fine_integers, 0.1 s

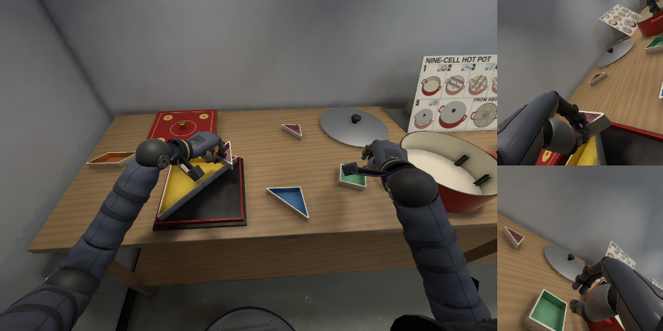R 486 -394 134, 43 -20 -88, 80 -37 47, 14, tips 15 32 125, 24 61 125, 6 61 126, -10 40 66, -21 39 60. L 578 33 109, 28 -28 -92, -67 63 -39, 0, tips 15 -38 124, 24 -53 126, 6 -53 125, -10 -42 56, -22 -42 51. Base. Camera 129 -9 560, 67 -7 -74, -11 -99 0
48572,-39439,13434,22774,14570,3591,1402,1490,3225,12469,2383,6138,12517,630,6117,12557,-971,4016,6582,-2148,3885,5974,57797,3288,10907,-11542,26993,-5561,0,1458,-3830,12377,2351,-5302,12554,590,-5325,12493,-1010,-4207,5609,-2183,-4168,5073,0,0,0

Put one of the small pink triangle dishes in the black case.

48557,-39411,13457,22771,14571,3595,1418,1566,3225,12474,2385,6143,12516,627,6104,12558,-976,4044,6516,-2109,3892,5922,56843,1291,9610,-10824,27412,-5690,0,1516,-4830,12067,2251,-4702,12354,590,-4922,12392,-1016,-4268,5598,-2131,-4126,5156,1,0,-4
